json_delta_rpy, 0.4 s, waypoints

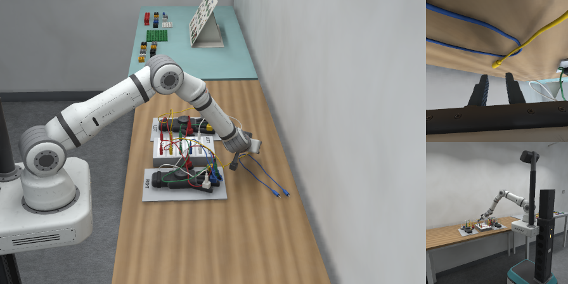R 761 288 49, 48 67 -57, -82 58 0, 28. Base. Camera 247 -1302 1051, 19 84 -51, 98 -22 1

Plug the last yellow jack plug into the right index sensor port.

{"arm": {"position": {"x": 19.6, "y": 34.7, "z": -33.5}, "rotation": {"roll": 0.0, "pitch": 0.2, "yaw": -9.5}}}
